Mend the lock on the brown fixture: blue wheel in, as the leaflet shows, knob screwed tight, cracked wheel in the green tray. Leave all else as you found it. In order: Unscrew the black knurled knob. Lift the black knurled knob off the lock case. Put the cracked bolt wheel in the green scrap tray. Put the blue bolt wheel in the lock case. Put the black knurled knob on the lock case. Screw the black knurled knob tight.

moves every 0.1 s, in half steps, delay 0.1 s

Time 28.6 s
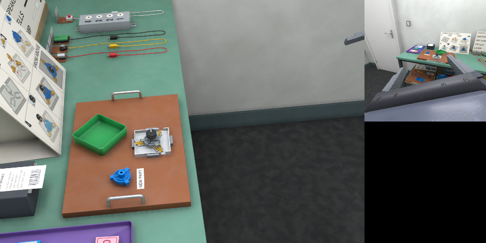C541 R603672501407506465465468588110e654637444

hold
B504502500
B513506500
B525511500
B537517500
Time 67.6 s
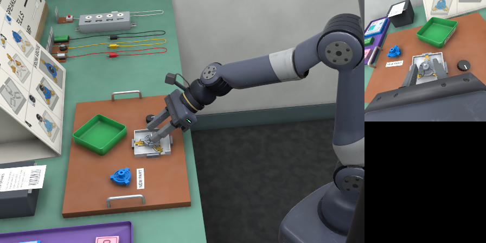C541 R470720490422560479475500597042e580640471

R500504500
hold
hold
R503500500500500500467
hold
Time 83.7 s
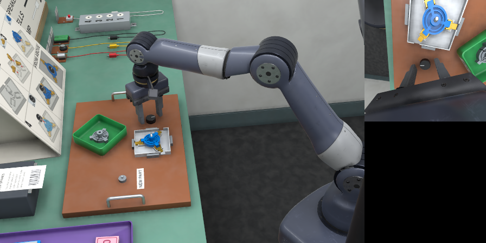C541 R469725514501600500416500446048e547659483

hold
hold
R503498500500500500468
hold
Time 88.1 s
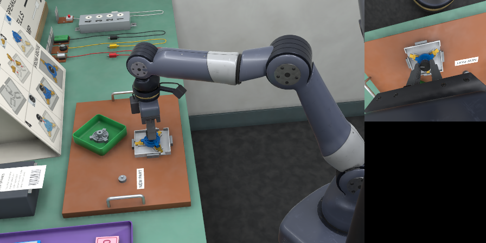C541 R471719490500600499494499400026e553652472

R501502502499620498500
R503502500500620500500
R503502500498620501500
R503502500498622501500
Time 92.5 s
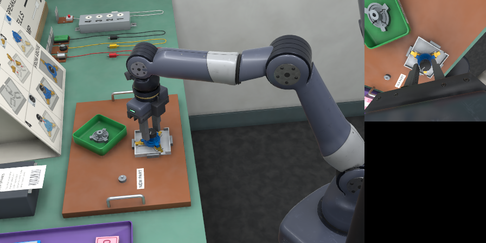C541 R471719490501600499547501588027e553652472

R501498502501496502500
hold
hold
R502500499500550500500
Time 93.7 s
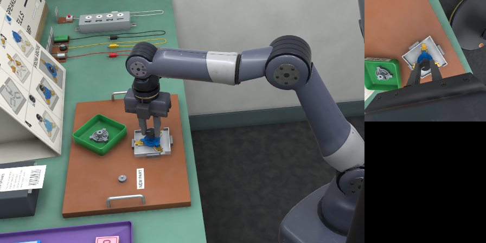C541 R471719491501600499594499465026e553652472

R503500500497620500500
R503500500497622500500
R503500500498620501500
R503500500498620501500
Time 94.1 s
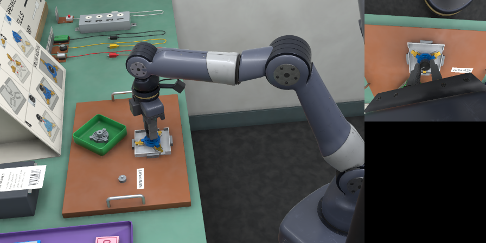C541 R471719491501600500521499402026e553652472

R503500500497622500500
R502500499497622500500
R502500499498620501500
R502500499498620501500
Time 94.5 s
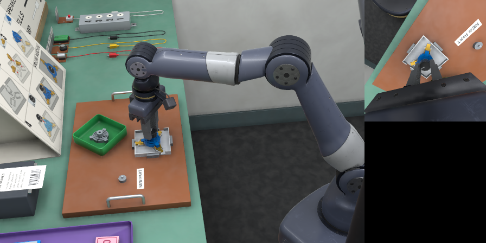C541 R471719491501600500436501423026e553653472

R502500499498620501500
R502500499498620501500
R502500499498620501500
R502500499498622501500
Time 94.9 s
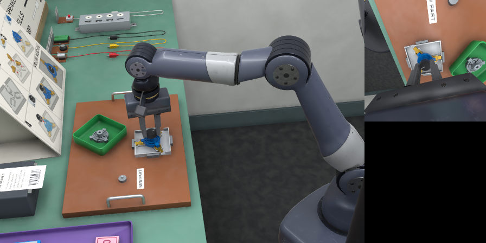C541 R471719491502600500400502491026e553653472

R502500499500622503500
R500500500500620503500
R500500500500620503500
R500500500500620503500
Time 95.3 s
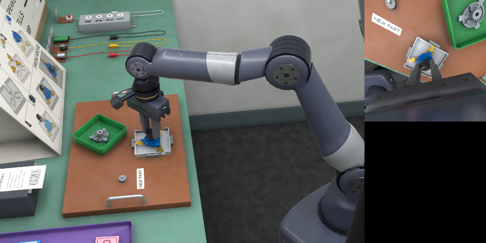C541 R472719491502600499431502572026e553653472

R500500500500612503510
R500500500501572502508
hold
R503498500500504500500
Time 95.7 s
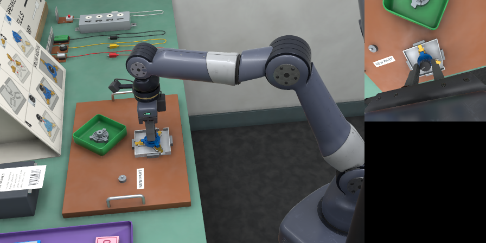C541 R471719490501600500500500600034e553653472

R503496500498492501500
R501498502500450500500
R501498502501406502500
R503498500501382502500
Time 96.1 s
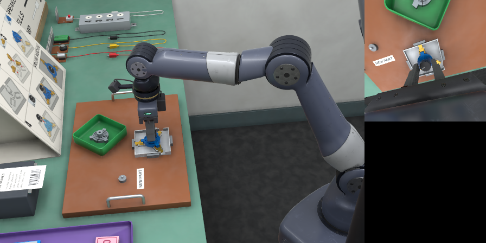C541 R471719491501600499486501599034e553653472

R503498500500380500500
R502498499500378500500
R502498499500378500500
R503498500501380502500
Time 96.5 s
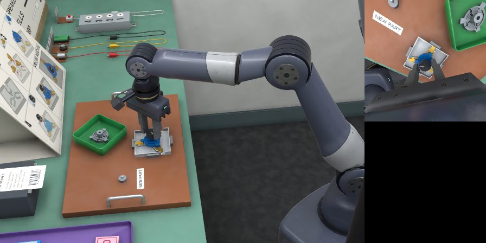C541 R471719491501600499414501551034e553652472

R501500502500382500500
R503498500500380500500
R503498500500380500500
R503498500501380502500
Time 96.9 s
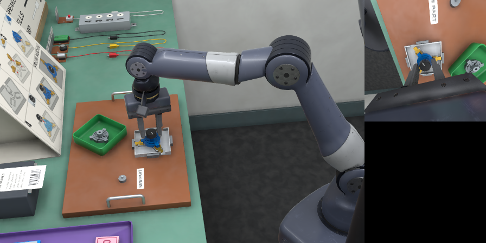C541 R471719491501600499406500465034e553652472

R501500502501380502500
R503498500500380500500
R503498500500380500500
R502498499501378502500
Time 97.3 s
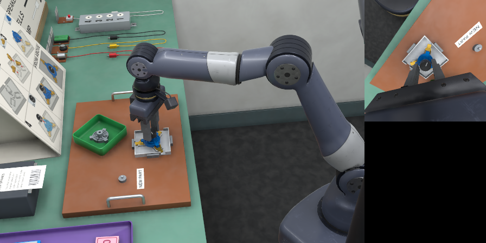C541 R471719491501600499480499402034e553652472

R502498499501380502500
R503498500502380499500
R501500502502380499500
R501500502501380502500
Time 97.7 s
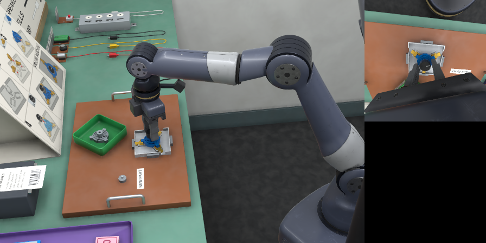C541 R471719491501600499564499423034e553653472

R503498500501378502500
R503496500500380500500
R502498499500380500500
R503500500501380502500
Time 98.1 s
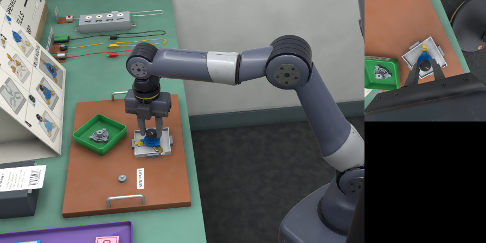C541 R471719491501600499600499491034e553652472

R503498500501378502500
R503498500500378500500
R500498500500388500482
R501498502500430500500
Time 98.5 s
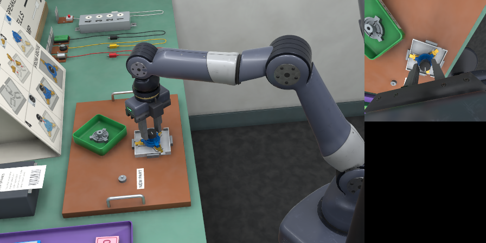C541 R471719491501600499561500579034e553653472

R503498500500474500500
hold
hold
hold
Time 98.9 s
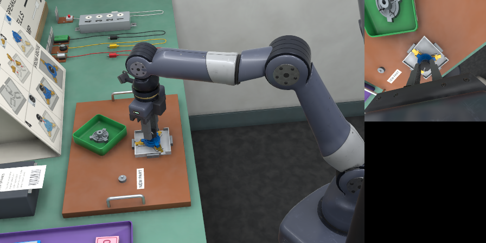C541 R471719491501600499543500590026e553653472

hold
hold
R504500499
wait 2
R504500499500550500500
R504500499500600500500
R504500499500618500500
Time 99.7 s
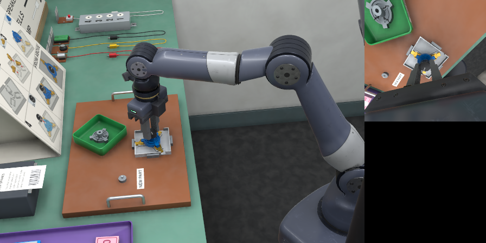C541 R471719491500600499563500577026e553652472

R504500499499622498500
R504500499499622498500
R503500497499622498500
R503500497500622500500
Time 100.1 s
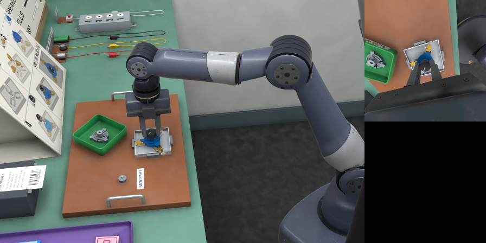C541 R471719491501600499599499488026e553652472

R503500497498622501500
R503500497497622500500
R502500499497622500500
R502500499498622501500
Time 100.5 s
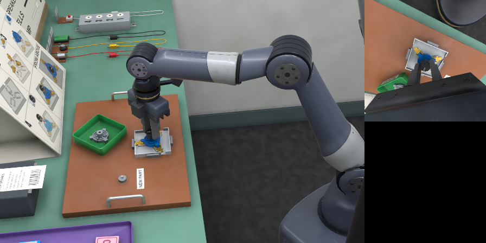C541 R472719491501600500552499415026e553652472

R502500499498622501500
R502500499498622501500
R502500499498622501500
R503500500498620501500
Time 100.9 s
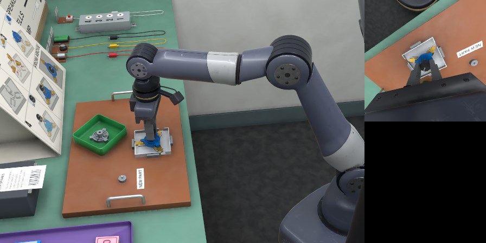C541 R472719490501600500465500406026e553652472

R503500500498622501500
R503500500498622501500
R503500500498620501500
R503500500498622501500
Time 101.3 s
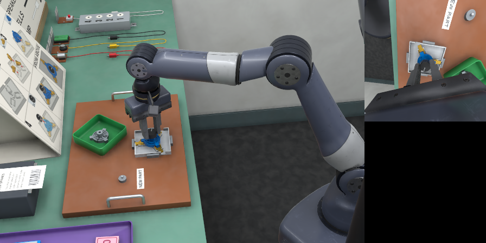C541 R471719490501600500409501459026e553652472

R503502500498620501500
R503502500498620501500
R503502500498622501500
R503502500498622501500
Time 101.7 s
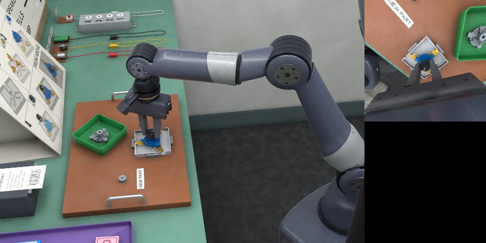C541 R471719490501600500417501555026e553652472

R503502500500620500500
R503502500500620500500
R503502500498612501510
R504502499498570501508
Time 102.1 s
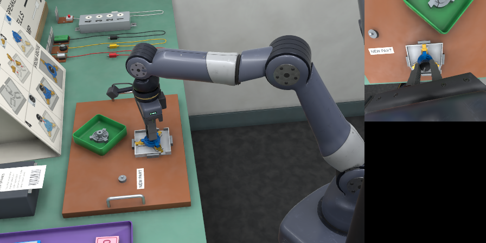C541 R471719490501600499489501599031e553652472

R503498500500526500500
hold
R501498502501492502500
R503498500501450502500
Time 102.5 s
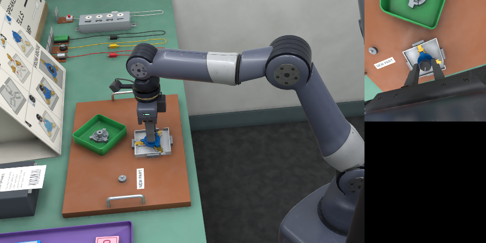C541 R471719490501600499498501600034e553652472

R503498500500406500500
R503498500500382500500
R501500502500380500500
R503498500501380502500
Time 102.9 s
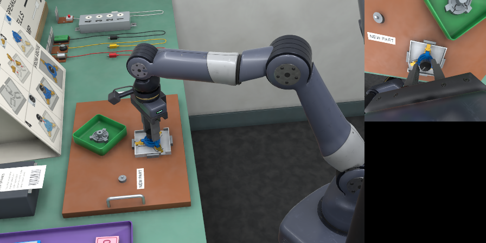C541 R472719490501600499428501569034e553652472

R503498500501380502500
R502498499500380500500
R500500500500378500500
R501500502500380500500
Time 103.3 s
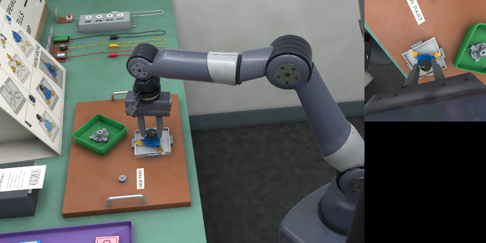C541 R471719490501600499401501486034e553652472

R503498500501380502500
R503498500501380502500
R503498500500380500500
R503498500502380499500
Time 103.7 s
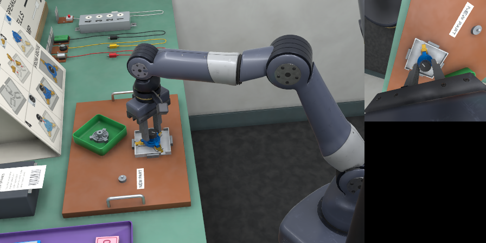C541 R472719490500600499439500421034e554652472

R503498500501380502500
R502498499501378502500
R501498502500380500500
R500500500502380499500
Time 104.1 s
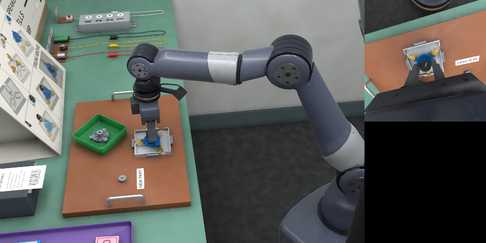C541 R472719490501600499535499406034e553652472

R503500500501380502500
R503498500501380502500
R503496500500378500500
R502498499500380500500
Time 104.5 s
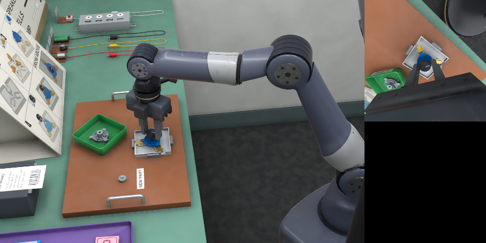C541 R472719490500600499591499459034e554652472

R503500500501380502500
R503498500501380502500
R501498502500380500500
R501498502500380500500
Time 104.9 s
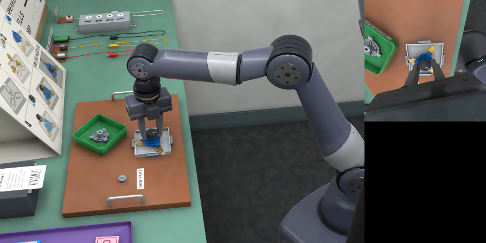C541 R472719490501600499583500555034e553652472

R503498500501388502482
R503498500501428502500
R502498499500474500500
R503500500500496500500
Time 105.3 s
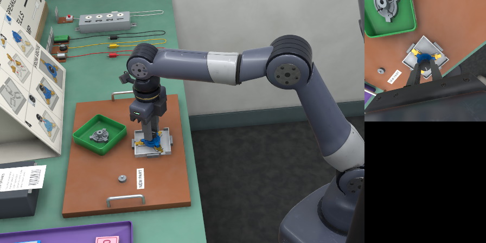C541 R472719490501600499543500590026e553652472

hold
hold
hold
R503500500500550500500
R503500500500600500500
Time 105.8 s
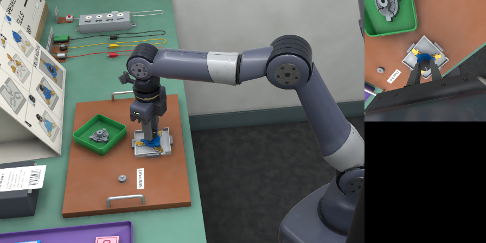C541 R472719490501600499547500588026e553652472

R501500502500618500500
R501500502499620498500
R503500500499620498500
R503500500500622500500
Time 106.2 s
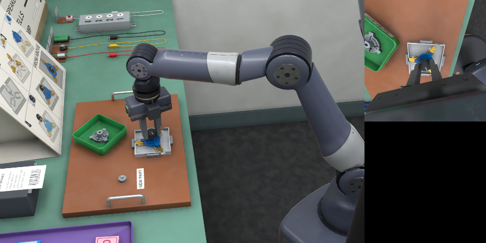C541 R471719490501600499598499521026e553652472

R503500500500622500500
R503500500497620500500
R503500500497620500500
R503500500499620498500
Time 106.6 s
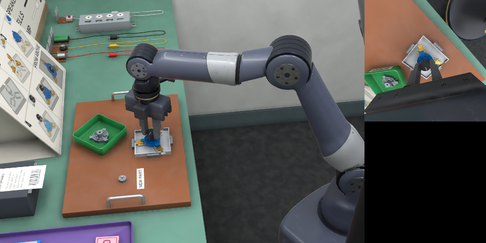C541 R471719490501600499583499445026e553652472

R504500499499620498500
R504500499500620500500
R504500499498622501500
R504500499497622500500
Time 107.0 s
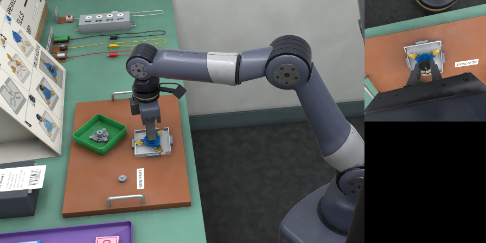C541 R471719491500600500498500400026e553652472

R504500499497620500500
R504500499499620498500
R504500499497620500500
R504500499497618500500
